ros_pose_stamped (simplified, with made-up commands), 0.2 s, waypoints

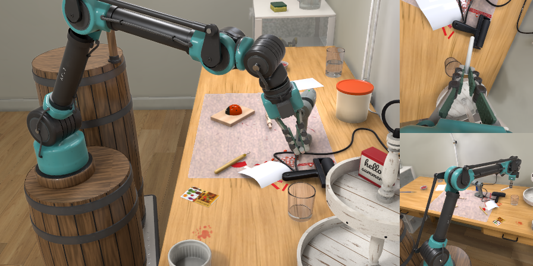R 643 635 185, -2 37 -93, 12 92 37, 11. Camera 1540 304 733, -88 9 -47, 12 99 -5
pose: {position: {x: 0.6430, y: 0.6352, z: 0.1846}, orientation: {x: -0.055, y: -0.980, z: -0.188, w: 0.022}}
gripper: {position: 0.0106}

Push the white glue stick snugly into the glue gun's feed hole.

pose: {position: {x: 0.6125, y: 0.6345, z: 0.1767}, orientation: {x: -0.079, y: -0.966, z: -0.231, w: 0.083}}
gripper: {position: 0.0000}
